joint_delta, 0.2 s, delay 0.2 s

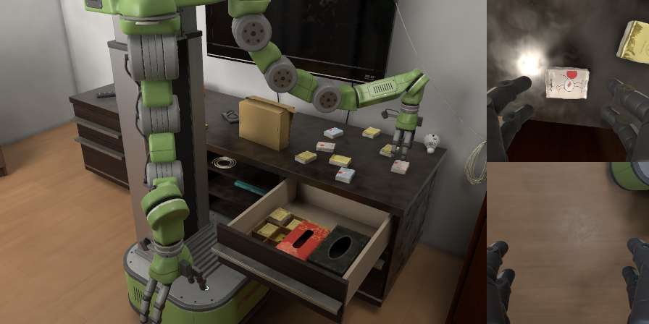R joints 43 -13 24 104 112 157 -21, 318 -415 545, 0 0 -100, 0 100 0, 126, tips 18 -74 147, 18 74 147, -18 74 147, -18 -74 147. L joints 43 34 17 52 134 129 8, 490 572 581, 0 0 -100, -13 99 0, 81, tips 18 49 147, 18 -48 147, -18 -49 147, -18 49 147. Torso joints 430. Base. Camera 857 -879 1271, -53 71 -47, 80 60 0

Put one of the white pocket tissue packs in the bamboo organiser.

L496526443474555409554501t500500500i500500500m500500500r500500500 B500500500
